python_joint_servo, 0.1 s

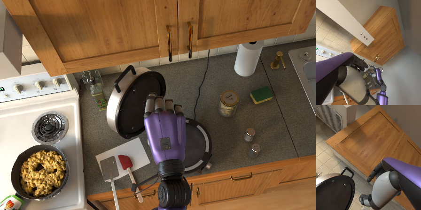R joints 21 9 20 104 34 -36 -30, 944 -581 432, 84 -7 -53, 54 2 84, 37, tips 26 38 217, 27 127 219, 11 76 130, -17 70 116, -37 68 104. L joints 38 25 -17 131 72 -66 82, 581 13 671, -24 -96 -17, -97 24 4, 168, tips 26 18 216, 37 -182 218, 7 -183 219, -22 -184 213, -49 -181 180. Torso joints 743. Camera 359 -567 1533, 48 -2 -88, -16 -98 -7
right.servo_j([0.372, 0.153, 0.356, 1.820, 0.596, -0.633, -0.517])
right.gripper.move(0.037)
right.move_thumb(0.026, 0.038, 0.217)
right.move_index(0.027, 0.127, 0.219)
right.move_middle(0.011, 0.076, 0.130)
right.move_ring(-0.017, 0.070, 0.116)
right.move_little(-0.037, 0.068, 0.104)
left.servo_j([0.659, 0.435, -0.299, 2.289, 1.253, -1.147, 1.432])
left.gripper.move(0.168)
left.move_thumb(0.026, 0.018, 0.216)
left.move_index(0.037, -0.182, 0.218)
left.move_middle(0.007, -0.183, 0.219)
left.move_ring(-0.022, -0.184, 0.213)
left.move_little(-0.049, -0.181, 0.180)
torso.move(0.743)

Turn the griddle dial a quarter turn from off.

right.servo_j([0.325, 0.056, 0.388, 1.863, 0.352, -0.558, -0.358])
right.move_index(0.027, 0.126, 0.219)
left.servo_j([0.658, 0.435, -0.300, 2.291, 1.247, -1.147, 1.434])
